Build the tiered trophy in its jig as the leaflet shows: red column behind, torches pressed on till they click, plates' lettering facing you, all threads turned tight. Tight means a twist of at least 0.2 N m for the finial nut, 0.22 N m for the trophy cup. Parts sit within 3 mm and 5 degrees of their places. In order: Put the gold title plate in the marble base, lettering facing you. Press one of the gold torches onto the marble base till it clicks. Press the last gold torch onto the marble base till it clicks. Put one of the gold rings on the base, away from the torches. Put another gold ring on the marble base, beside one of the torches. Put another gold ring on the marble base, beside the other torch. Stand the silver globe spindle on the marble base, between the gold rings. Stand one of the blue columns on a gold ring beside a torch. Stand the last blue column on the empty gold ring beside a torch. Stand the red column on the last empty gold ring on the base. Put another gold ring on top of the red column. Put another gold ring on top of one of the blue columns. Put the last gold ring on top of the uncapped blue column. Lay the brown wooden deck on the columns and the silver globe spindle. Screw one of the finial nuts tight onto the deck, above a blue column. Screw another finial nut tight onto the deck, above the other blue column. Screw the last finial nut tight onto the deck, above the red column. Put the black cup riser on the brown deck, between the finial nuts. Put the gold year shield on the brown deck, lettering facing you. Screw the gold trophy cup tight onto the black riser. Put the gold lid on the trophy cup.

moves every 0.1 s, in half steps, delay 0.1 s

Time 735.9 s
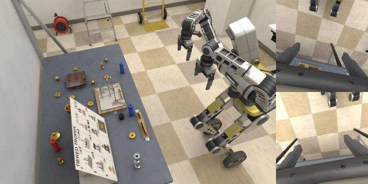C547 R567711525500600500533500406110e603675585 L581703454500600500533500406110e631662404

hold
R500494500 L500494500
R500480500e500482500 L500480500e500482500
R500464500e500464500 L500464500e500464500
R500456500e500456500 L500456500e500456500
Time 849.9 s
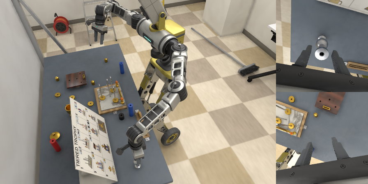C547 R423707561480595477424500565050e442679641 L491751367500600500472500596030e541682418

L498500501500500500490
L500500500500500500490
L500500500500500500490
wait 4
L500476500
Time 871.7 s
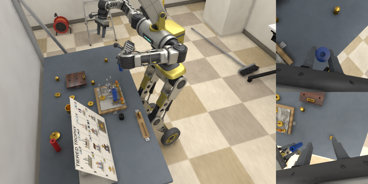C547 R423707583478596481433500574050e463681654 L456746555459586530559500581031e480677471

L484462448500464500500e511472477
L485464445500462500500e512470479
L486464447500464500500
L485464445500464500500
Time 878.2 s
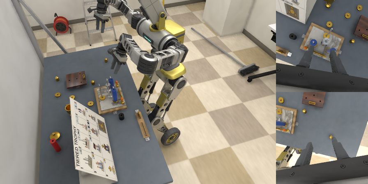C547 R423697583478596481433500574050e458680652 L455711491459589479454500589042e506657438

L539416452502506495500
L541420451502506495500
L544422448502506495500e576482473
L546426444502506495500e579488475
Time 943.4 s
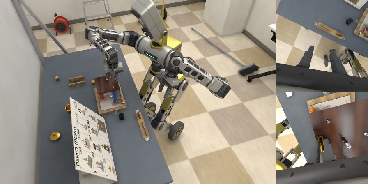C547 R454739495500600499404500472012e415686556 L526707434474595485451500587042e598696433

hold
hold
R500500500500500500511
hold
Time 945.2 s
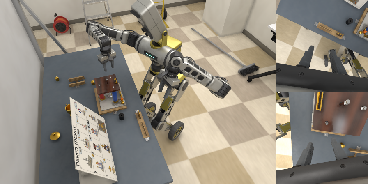C547 R441731519500600499424500435047e412690582 L526707434474595485451500587042e599696433

R428502517500466500500
R416508496502466499500
R412530493503466501500
R420552499501466502500e500522518
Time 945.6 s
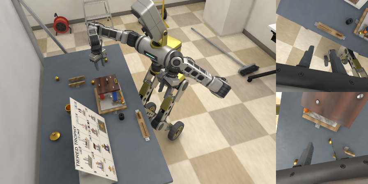C547 R425732521501600500443500418047e412695590 L526707434474595485451500587042e599696433

R432570511499468503500
R442582519499472503500
R450588524500474500500
R457586525500474500500
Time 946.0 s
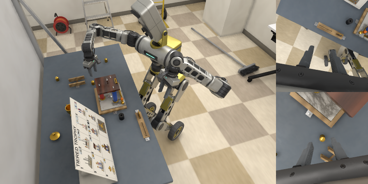C547 R409751525500600500466500406047e413704597 L526707434474595485451500587042e599695433

R468574522498480501500
R480558514499488503500
R490540507501494502500
R496524502
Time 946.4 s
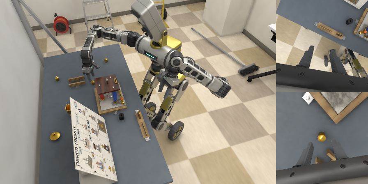C547 R404763529500600500476500403047e414707600 L526707434474595485451500587042e599695433

R500510500
hold
hold
R500518500
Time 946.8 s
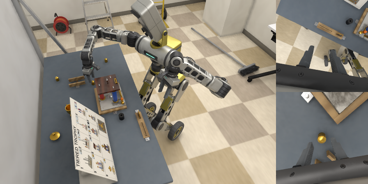C547 R404765529500600500476500403047e414708600 L526707434474595485451500587042e599695433

R500536500
R502544499499500498500
R502540499
R500532500
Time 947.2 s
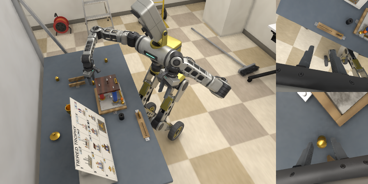C547 R404774529500600500476500403047e413710600 L526707434474595485451500587042e599695433

R500522500
hold
R500502500
R500500500500500500460
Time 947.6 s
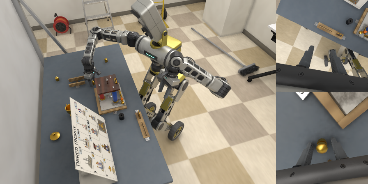C547 R404777529500600500476500403047e413711600 L526707434474595485451500587042e599695433

R500500500500500500460
R500500500500500500465
hold
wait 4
R500476500
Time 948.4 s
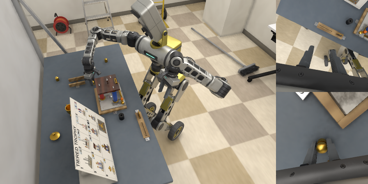C547 R404777529500600500476500403025e413711600 L526707434474595485451500587042e599695433

R502448499e501480502 Le500502500
R512426488500494500500
R525414477500488500500
R533410467502484499500
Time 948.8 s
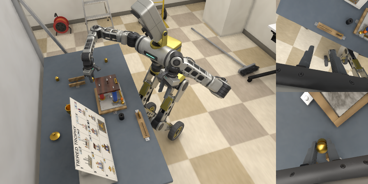C547 R407762526500600499481499402025e413707598 L526707434474595485451500587042e598696433

R539410461502482499500
R542410458500480500500
R544412457500480500500
R544412457500478500500e496456446
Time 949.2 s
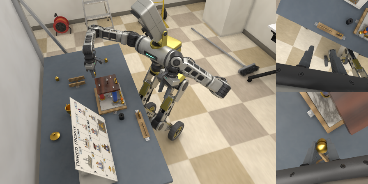C547 R416742517500600500495500400025e411700588 L526707434474595485451500587042e598696433

R545414456500478500500
R548416452500478500500
R551424449500476500500
R556434442500472500500e518442431
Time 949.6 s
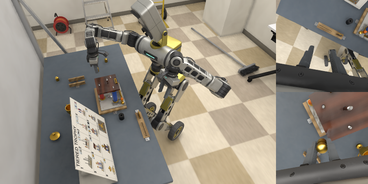C547 R425726508500600500510500401025e411692578 L526707434474595485451500587042e598696433

R563450437500470500500e523442429
R569480431500468500500e523466423
R572512428499466498500e519490420
R567540432499468498500e517504425
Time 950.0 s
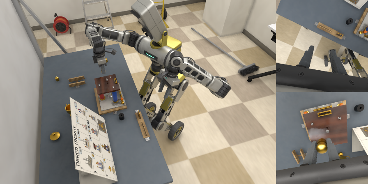C547 R441719492500600500537500407025e416682557 L526707434474595485451500587042e598696433

R558556441497472499500
R542562458497480499500
R525558474500488500500
R512542488500494500500
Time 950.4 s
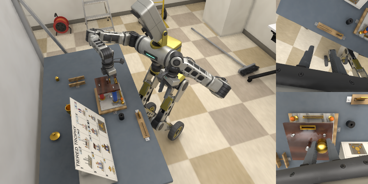C547 R451731482500600500551500414025e419686546 L526707434474595485451500587042e598695433

R505524496
R500512500
hold
hold
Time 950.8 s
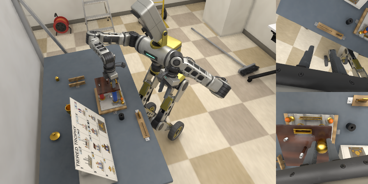C547 R451735481500600500552500414025e418688545 L526707434474595485451500587042e599695433

hold
R501502502
R501506502
R501508502500498500500
R500510500
R500510500
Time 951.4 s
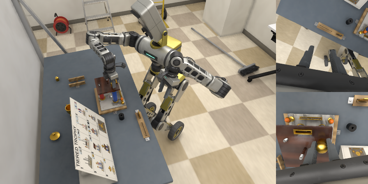C547 R452736482500600500552500415025e418688545 L526707434474595485451500587042e599696433

R500508500
R500506500
hold
R500500500
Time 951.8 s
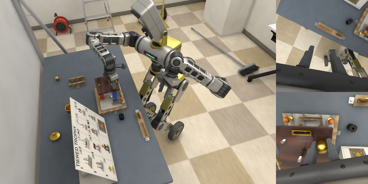C547 R452738482500600500553499415025e418689545 L526707434474595485451500587042e599695433

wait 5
R501500502500524500500
R501500502500550500500
R500500500502576499500
R500500500502596499500
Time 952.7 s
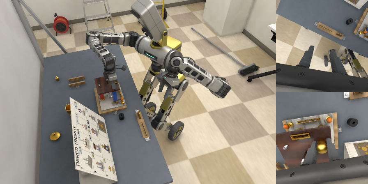C547 R452738482500600500521500402025e418688545 L526707434474595485451500587042e599695433

R500500500500604500500e506480504
R500500500500606500500
R500500500502608499500
R500500500500608500500
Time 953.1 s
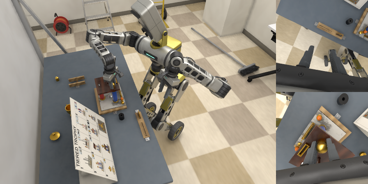C547 R452738482500600500444500417025e419684546 L526707434474595485451500587042e598696433

R499500498500606500500e508476503
R499500498502606499500
R499500498500608500500
R497500499500608500500
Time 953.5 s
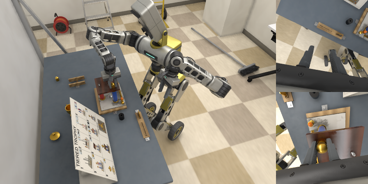C547 R452738482500600500404500473025e420681547 L526707434474595485451500587042e599695433

R497500499500606500500e511476504
R497500499500608500500
R497500499500608500500
R497500499500608500500
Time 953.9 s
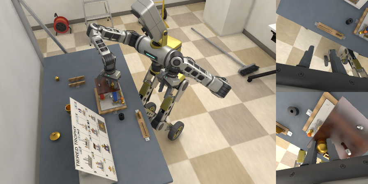C547 R452738482500600500420500560025e423675547 L526707434474595485451500587042e599695433

R497500499500608500500e515474504
R496500500500606500500
R496500502500606500500
R496500502500608500500
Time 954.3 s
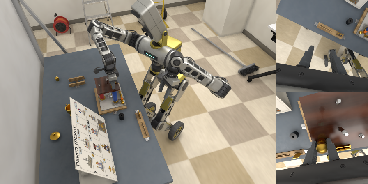C547 R452738482500600500478500598025e426671548 L526707434474595485451500587042e599695433

R496500502500608500500e521470503
R496500502500604500500
R496500502500584500500
R496500502500560500500
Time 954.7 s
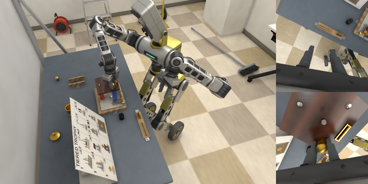C547 R452738482500600500554500584025e430665548 L526707434474595485451500587042e599695433

R496500502500534500500
hold
hold
R500500500
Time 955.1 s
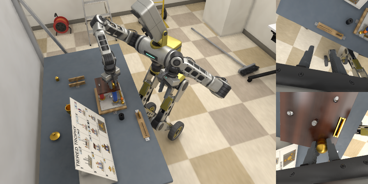C547 R452738482500600500570500571025e432663548 L526707434474595485451500587042e599695433

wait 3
R498500501500500500510
hold
R500500500500498500500
R500500500500464500500
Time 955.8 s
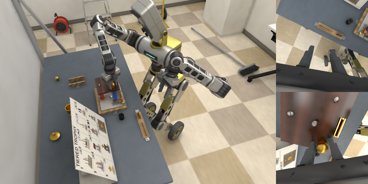C547 R451738482500600500570500571035e432663548 L526707434474595485451500587042e599695433

R499500503500422500500
R498500501500400500500
R500500500500392500500
R500500500500390500500
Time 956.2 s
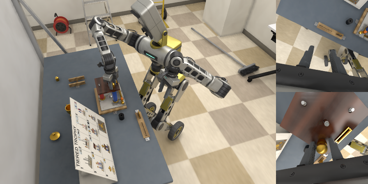C547 R451738482500600500519500598035e427668548 L526707434474595485451500587042e599695433

R500500500498390501500
R500500500498390501500e487522500
R500500500500390500500
R500500500500390500500
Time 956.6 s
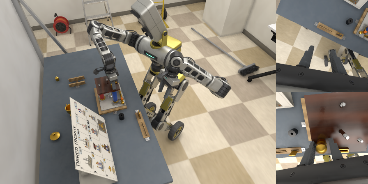C547 R451738482500600499440500580035e423674548 L526707434474595485451500587042e599696433

R500500500500390500500
R500502500500390500500e489520496
R500500500500390500500
R500500500500390500500
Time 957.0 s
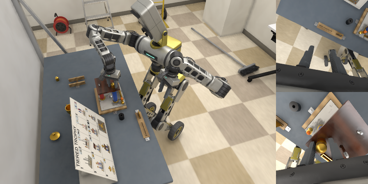C547 R451738482500600500402500519035e421678548 L526707434474595485451500587042e599695433

R500502500498390501500
R500500500500390500500
R500500500500390500500e496512497
R500500500500390500500
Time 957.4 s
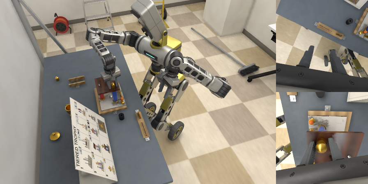C547 R451738482500600500427500432035e419684547 L526707434474595485451500587042e599695433

R500500500500390500500
R500500500500390500500
R500500500500390500500
R500500500498390501500
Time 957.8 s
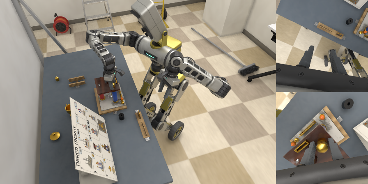C547 R451738482500600500501500400035e418688546 L526707434474595485451500587042e599695433

R500500500500390500500e496514497
R500500500500390500500
R502500499500390500500
R500502500500390500500e498512496
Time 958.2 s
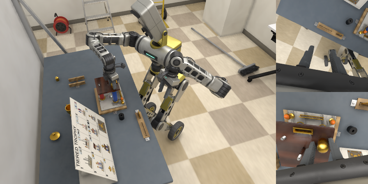C547 R451738482501600500575499434035e417692545 L526707434474595485451500587042e599695433

R500500500498388501500
R500500500498392501500
R500500500501398502500
R500500500501432502500
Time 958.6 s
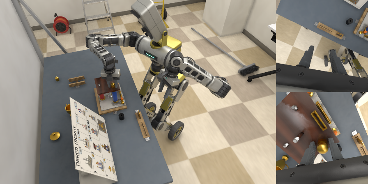C547 R451738482501600499600499500035e417694545 L526707434474595485451500587042e599695433

R500500500500472500500
R500500500
R500500500500500500465
hold
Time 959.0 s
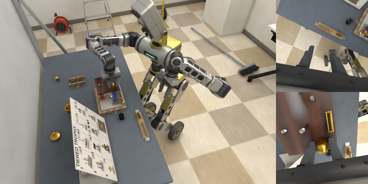C547 R451738482500600499595500531035e417695544 L526707434474595485451500587042e599695433

hold
hold
R500500500500504500500
R500500500500536500500
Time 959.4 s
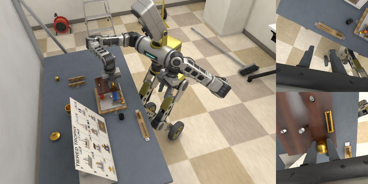C547 R452738482500600500595500531025e417695544 L526707434474595485451500587042e599695433

R500500500500578500500e502486504
R500500500500600500500
R498500501500608500500
R498500501500610500500e503482505
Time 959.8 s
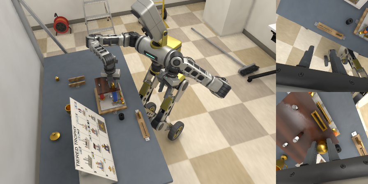C547 R452738482500600499599500483025e417693545 L526707434474595485451500587042e599695433

R497500499502610499500
R497500499502610499500
R496500502500612500500
R496500502500612500500e503480507
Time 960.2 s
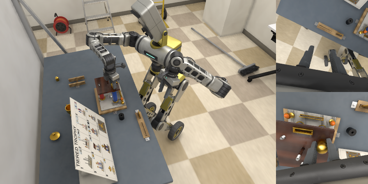C547 R452738482500600500554500416025e418690545 L526707434474595485451500587042e599695433

R496500502500610500500
R496500502500610500500
R496500502500612500500
R496500502500612500500e505478506
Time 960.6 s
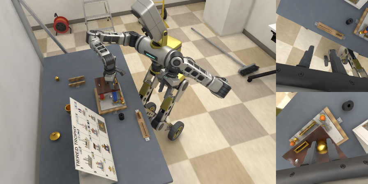C547 R452738481500600500474500404025e419686546 L526707434474595485451500587042e599695433

R497500504500610500500
R497500504500610500500
R497500504502610499500
R497500504502610499500e510476506
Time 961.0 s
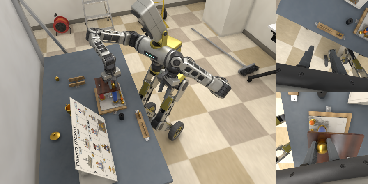C547 R452738481500600499411500455025e420682547 L526707434474595485451500587042e599695433

R498500505500610500500
R498500505502612499500
R498500505502610499500
R500500504502610499500
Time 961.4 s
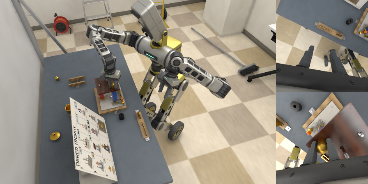C547 R451738481500600499411500546025e422676547 L526707434474595485451500587042e598696433

R500500504501610497500e513472505
R500500504499610498500
R500500504500610500500
R502500504502610499500
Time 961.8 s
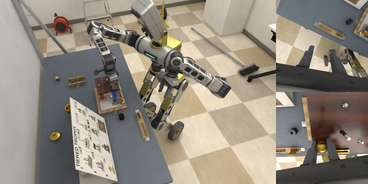C547 R451738481500600499474501597025e426670548 L526707434474595485451500587042e599695433

R501500502502610499500
R501500502500608500500e523470502
R501500502499604498500
R501500502499570498500
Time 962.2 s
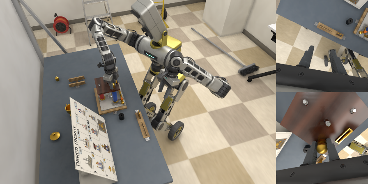C547 R451738482500600500545501589025e429666548 L526707434474595485451500587042e599695433

R501500502500526500500
hold
hold
R500500500500500500510
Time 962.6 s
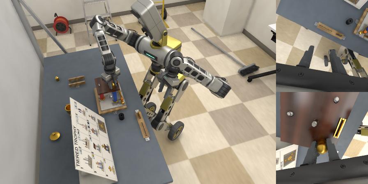C547 R451738482500600499570501571025e431664549 L526707434474595485451500587042e599695433

R500500500500500500509
hold
hold
R500500500500490500500
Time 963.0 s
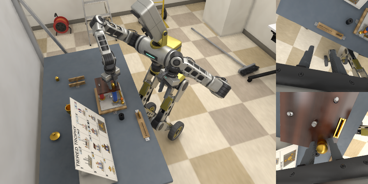C547 R451738482500600499570500571034e431664548 L526707434474595485451500587042e599695433

R500500500500452500500
R500500500500414500500
R500500500500396500500
R500500500500392500500
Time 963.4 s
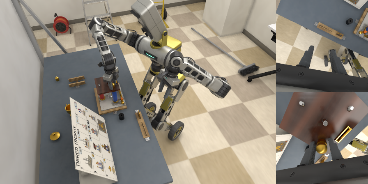C547 R451738482500600500533500595034e428666548 L526707434474595485451500587042e599695433

R500500500500390500500e484522499
R500500500500390500500
R500500500500390500500
R500502500500390500500
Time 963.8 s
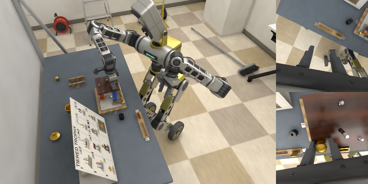C547 R452738482500600500452500588034e425672548 L526707434474595485451500587042e599695433

R500500500498390501500
R500500500498390501500
R500500500500390500500e492518497
R500500500500390500500
